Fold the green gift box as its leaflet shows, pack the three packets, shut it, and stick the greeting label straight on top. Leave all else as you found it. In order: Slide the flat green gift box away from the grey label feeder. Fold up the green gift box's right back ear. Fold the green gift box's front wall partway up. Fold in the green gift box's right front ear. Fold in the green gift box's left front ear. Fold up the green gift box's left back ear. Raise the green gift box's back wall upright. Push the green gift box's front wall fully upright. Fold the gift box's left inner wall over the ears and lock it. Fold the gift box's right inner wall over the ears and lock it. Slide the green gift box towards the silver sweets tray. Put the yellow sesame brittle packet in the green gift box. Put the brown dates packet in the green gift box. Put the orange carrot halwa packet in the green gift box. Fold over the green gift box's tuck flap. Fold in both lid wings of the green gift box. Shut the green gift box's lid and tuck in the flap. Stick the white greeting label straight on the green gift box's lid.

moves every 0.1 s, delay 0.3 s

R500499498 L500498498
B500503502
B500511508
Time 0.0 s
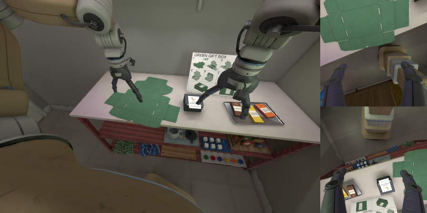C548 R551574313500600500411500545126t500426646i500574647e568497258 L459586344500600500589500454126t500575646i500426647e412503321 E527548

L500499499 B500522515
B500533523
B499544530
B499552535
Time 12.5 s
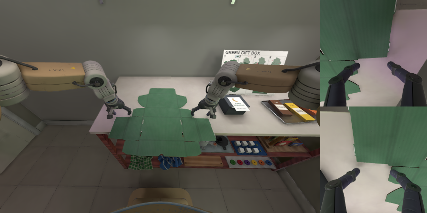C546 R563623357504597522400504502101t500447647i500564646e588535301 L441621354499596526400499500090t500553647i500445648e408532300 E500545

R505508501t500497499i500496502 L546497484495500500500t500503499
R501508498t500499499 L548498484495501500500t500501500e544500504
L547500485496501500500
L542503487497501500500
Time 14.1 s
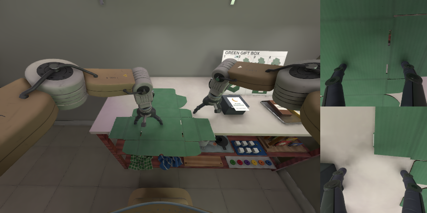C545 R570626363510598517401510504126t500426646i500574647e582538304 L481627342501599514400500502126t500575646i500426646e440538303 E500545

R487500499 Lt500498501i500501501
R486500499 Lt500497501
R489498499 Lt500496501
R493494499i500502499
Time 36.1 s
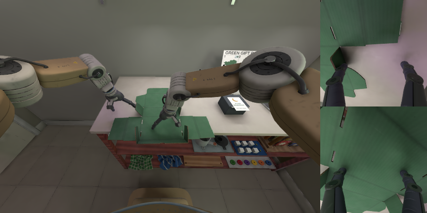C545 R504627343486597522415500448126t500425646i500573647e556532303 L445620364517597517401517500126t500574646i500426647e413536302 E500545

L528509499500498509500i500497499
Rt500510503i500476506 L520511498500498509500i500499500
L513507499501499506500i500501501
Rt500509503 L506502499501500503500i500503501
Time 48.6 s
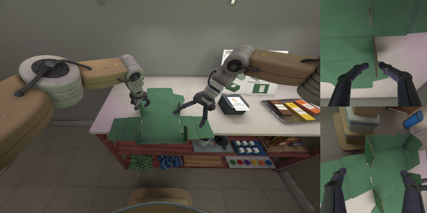C546 R532605332456588481411459519126t500425646i500574647e592532299 L470618368499594534400500497022t500520646i500481647e438536303 E500545

R481493502513487492500
R481492502513488493500
R480492502514487493500
R480493501513487493500e474485499
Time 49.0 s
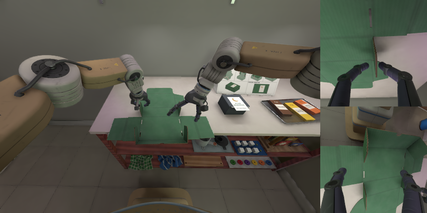C546 R524603334470595492405469492126t500425646i500574647e582525301 L470618368499594534400500497022t500520646i500481647e439536303 E500545

R478498503513487492500
R477505505513488492500
R475516508513488493500
R474526510513488493500
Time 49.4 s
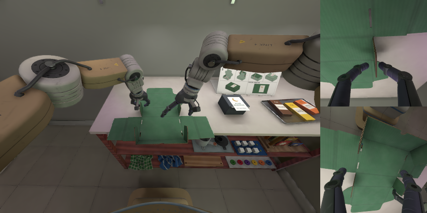C546 R516601336480598505406483469126t500425646i500574647e572519301 L470618368499594534400500497022t500520646i500481647e439536303 E500545

R479532509510490495500
R485534506507493497500
R493533503504497499500
R498529500502499500500
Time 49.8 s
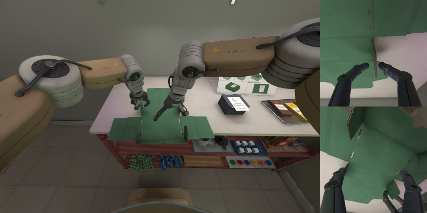C546 R506609340488597520412499452126t500425646i500574647e558524301 L470618368499594534400500497022t500520646i500481647e439536303 E500545

R501524499501500500500
R501519498
R501514498
R500510499
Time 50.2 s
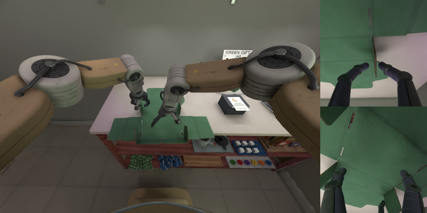C546 R503622342489597524415503448126t500425646i500574647e555532302 L470618368499594534400500497022t500520646i500481647e439536303 E500545

R500509498
hold
Ri500497501 L499499499
Ri500496501
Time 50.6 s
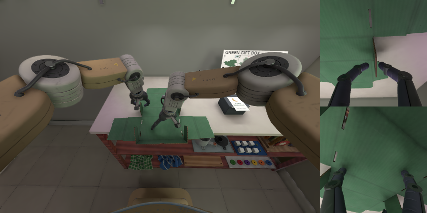C545 R503627342487596524415501448126t500425646i500576646e556535303 L470618368499594534400500497022t500520646i500481647e438536303 E500545

Ri500496502 Lt500494500i500505500
Ri500496502
Ri500495503 Lt500494500i500505500
Lt500494500i500505500
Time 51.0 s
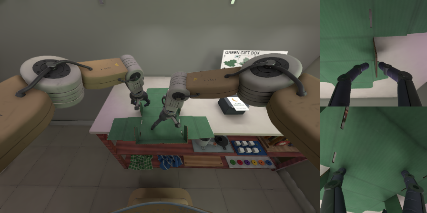C545 R503627342486596523415501448126t500425646i500576645e556535303 L470618368499594534400500497022t500520646i500481647e439537303 E500545

Lt500494500i500505500
Rt500502501i500494502 Lt500494500i500505500
Lt500494500i500505500
Ri500493502 Li500505500
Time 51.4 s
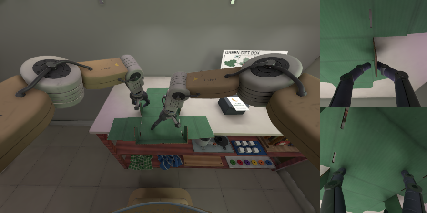C545 R503627342486596523415500448126t500425646i500576646e556535303 L470618368499594534400500497009t500512646i500487647e439537303 E500545

Lt500499499i500501499
Ri500493503 Lt500495497i500508496
Rt500503501 Lt500490494i500515492
Ri500492503 Lt500486493i500520490
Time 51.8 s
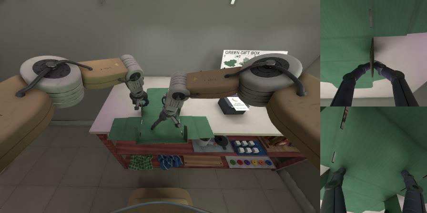C545 R503627342486596523415500448126t500424646i500576646e556535304 L470618368499594534400500497000t500507647i500490648e439537303 E500545

Ri500492504 Li500519491
Ri500491504 Li500518491
Rt500503502 Lt500488494
Rt500503502
Rt500504502i500490504 L499497498
hold
Rt500504501
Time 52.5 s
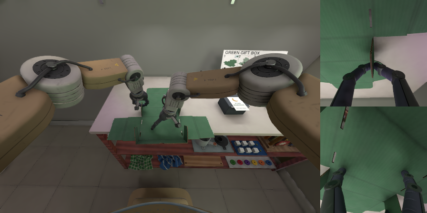C545 R503627342486596523415500448126t500425646i500576646e556535303 L470618368499594534400500497000t500506645i500492646e439537303 E500545

Ri500490504
Ri500489504
Rt500504501 L499496496
L499492493
Ri500488503 L499489488
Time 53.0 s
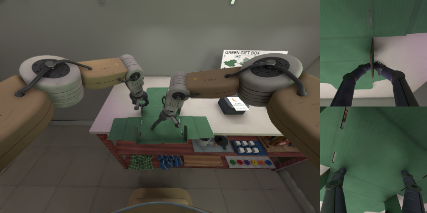C545 R503627342486596523415500448126t500425646i500576646e556535303 L470618368499594534400500497000t500506646i500492646e439536303 E500545

L499487485
Rt500505502 L500487480e487486499
Ri500487504 L500488476
L500491473
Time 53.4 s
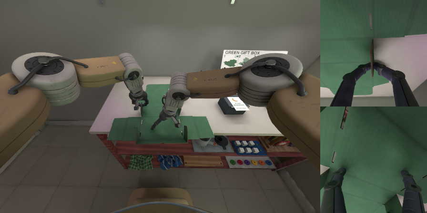C545 R503627342486596523415500448126t500425646i500575646e556535303 L469616366499594534400500497000t500506646i500492646e436534303 E500545

L501494471
Ri500486505 L501498471
Rt500506502 L500503471
L501506474
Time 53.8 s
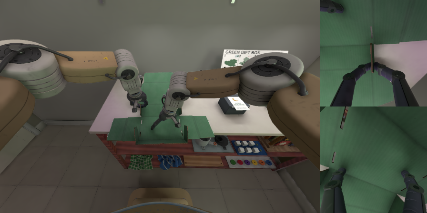C545 R503626342486596523415501447126t500425646i500576645e556535303 L470611357499594535400500497000t500506646i500492646e428528303 E500545

Ri500485506 L500509478
L500509484
Ri500484506 L500509487
R501498497500502498500 L500508491
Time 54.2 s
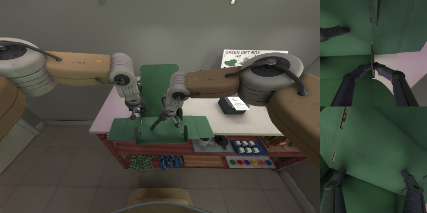C545 R503626342486596523415501447126t500425646i500576645e556535303 L470612348499594535400500497000t500506645i500492646e425528303 E500545

R502484495497505499500t500505502
R504465493495507501500t500503502
R505449491493509503500t500497499i500503499
R507449490490510504500t500495498i500511496
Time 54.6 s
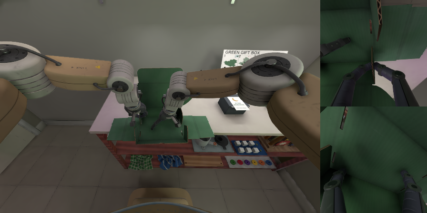C545 R504625342487597522414500448123t500429647i500569649e557534303 L470615343499594535400500497000t500506645i500492646e424530303 E500545

R509456491488512506500i500512496 L500502498
R512469494487513507500
R516484497487513507500i500504498
R517495499487513507500i500502499
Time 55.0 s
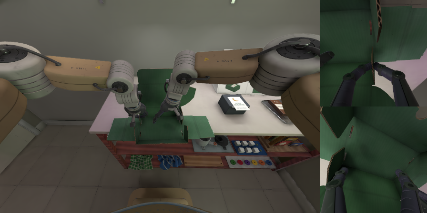C545 R506607338484598513409490461124t500427646i500568649e563524302 L470615343499594535400500497000t500506645i500492646e424530303 E500545

R517499500487513508500
R517499499486513508500
R517499499486513508500
R517499499487513507500
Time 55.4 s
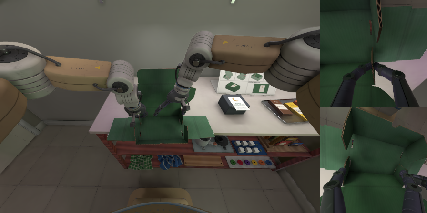C545 R511601337476597500405477479126t500425646i500573647e569524302 L470615342499594535400500497000t500506645i500492646e424530303 E500545

R517499499487513507500
R517499498487513507500
R516499498487513508500e513505498
R517500498487513508500e514504497
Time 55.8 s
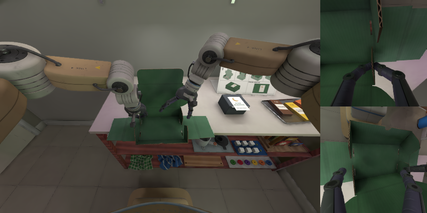C545 R518601337463592486407464506126t500425646i500574647e577529303 L470615342499594535400500497000t500506645i500492646e424530303 E500545

R518500499487513507500
R517501498487513507500
R516499498487513508500
R516499497487513508500
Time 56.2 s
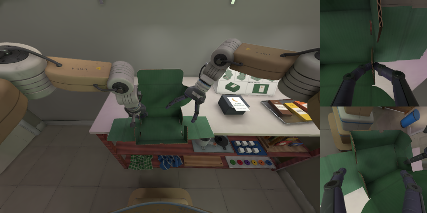C545 R525602337450584478415457530126t500425646i500574647e584532302 L470615343499594535400500497000t500506645i500492646e424530303 E500545

R516500497487513507500
R516500497487513507500
R516500497488512507500e513509496
R516500496487513508500
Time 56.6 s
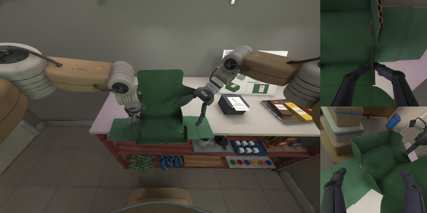C546 R532602337437573474428457554126t500425646i500574647e590538301 L470615342499594535400500497000t500506645i500492646e424530303 E500545

R515501496487513508500
R512503497487513508500
R508508496487513507500
R503514495487513507500
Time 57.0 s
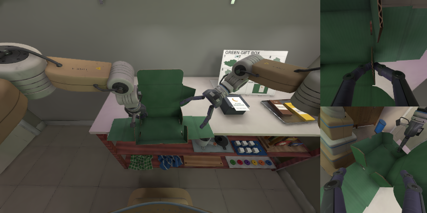C545 R538602337425560474444462574126t500425646i500574647e597542299 L470615342499594535400500497000t500506645i500492646e424530303 E500545

R498520495487513508500
R495523495487513508500
R493524495487513507500
R493524495487514507500
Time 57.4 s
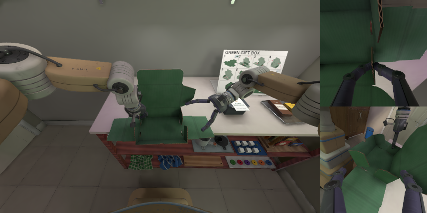C545 R541606336414547479463472589126t500425646i500574647e601553296 L470615342499594535400500497000t500506645i500492646e424530303 E500545

R493524496488513507500
R494522496489512507500
R494519496490511506500
R496513496493508504500
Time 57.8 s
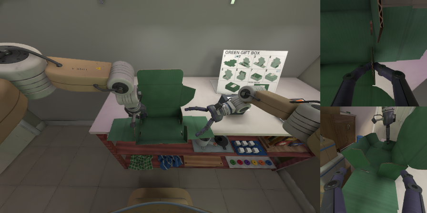C545 R539617335407535488483488598126t500425646i500574647e602567291 L470615342499594535400500497000t500506645i500492646e424530303 E500545

R497505497497504502500
hold
R499498498500500500500
hold
